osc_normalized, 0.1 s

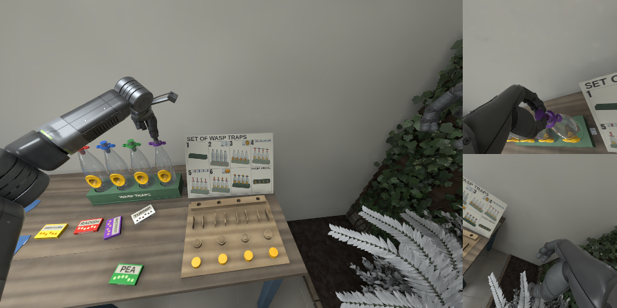R 378 -441 481, 0 0 -100, 100 -8 0, 52, tips 15 13 124, 24 80 125, 7 80 125, -10 40 66, -21 39 59. L 642 302 321, 3 2 -100, -89 -46 -4, 9, tips 14 -35 124, 23 -59 125, 6 -60 125, -10 -43 56, -22 -42 51. Base. Head 0 36. Camera 82 -1 645, 81 0 -59, 0 -100 0

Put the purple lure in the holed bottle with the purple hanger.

[0.000, 0.000, 0.000, 0.000, 0.000, 0.000, -0.08, 0.000, 0.000, 0.000, 0.000, 0.000, 0.000, 0.000, 0.000, 0.000, 0.000, 0.000, 0.000, 0.000, 0.000, 0.000, 0.000, -0.001, -0.003, 0.000, 0.000, 0.000, 1.00, 0.000, 0.000, 0.000, 0.000, 0.000, 0.000, 0.000, 0.000, 0.000, 0.000, 0.000, 0.000, 0.000, 0.000, 0.000, 0.000, 0.000, 0.000, 0.000, 0.000]
